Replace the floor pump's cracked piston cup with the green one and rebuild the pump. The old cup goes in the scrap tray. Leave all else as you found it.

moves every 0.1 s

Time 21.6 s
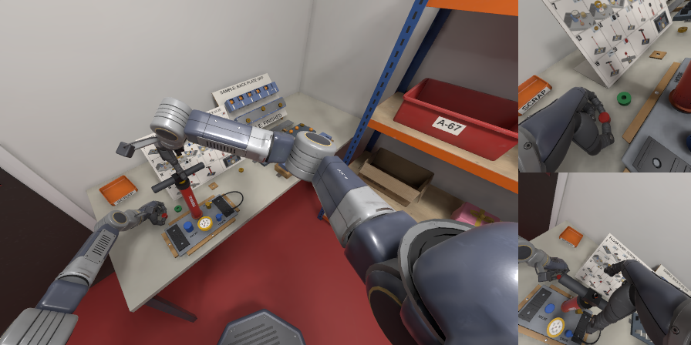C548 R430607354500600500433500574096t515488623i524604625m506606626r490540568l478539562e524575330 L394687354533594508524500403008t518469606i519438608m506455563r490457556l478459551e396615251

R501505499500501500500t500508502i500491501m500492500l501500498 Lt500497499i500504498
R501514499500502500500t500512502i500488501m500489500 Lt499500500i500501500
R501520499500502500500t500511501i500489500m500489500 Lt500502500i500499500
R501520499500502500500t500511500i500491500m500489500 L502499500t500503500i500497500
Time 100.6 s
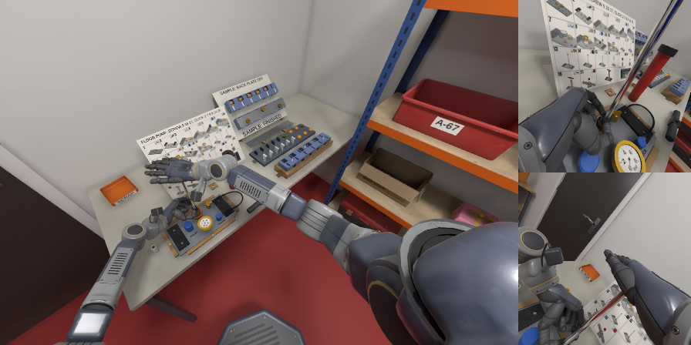C548 R421634356455589513414453521028t555604575i526640601m504654602r482645597l460623586e534615312 L430672356576558529535501406006t518469607i518440609m507456567r490460560l479460554e408628242

L500496501
L500486501
L500483501m500499498r499499498l500499499
hold
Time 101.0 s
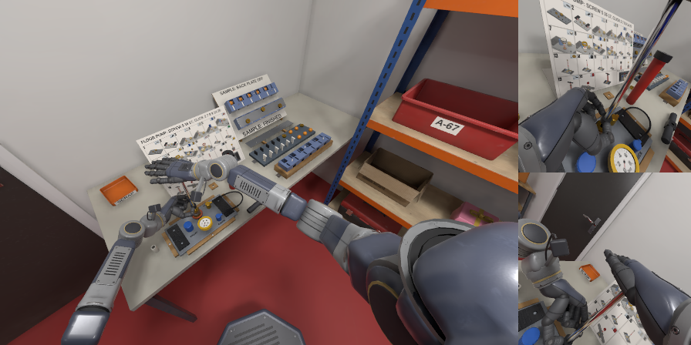C548 R420634356455589513414454520028t555604575i526640601m504654602r482645597l460623586e534615312 L430667356576558529535501406006t518469607i518440609m507456564r490459557l479459552e407627240

L500499501
Lm500499499r500499499l500499499e497499499
hold
hold
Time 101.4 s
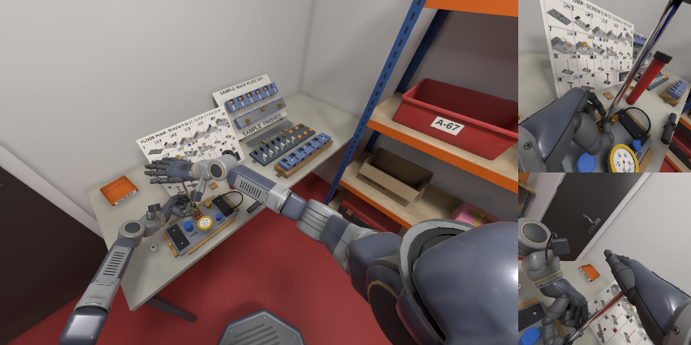C548 R420634356455588513414453521028t555604575i526640601m504654602r482645597l460623586e534615312 L430667356576558529535500406007t518469607i518439609m507455563r490458556l478458551e406627240

hold
L500505501
L500509501
L500511501
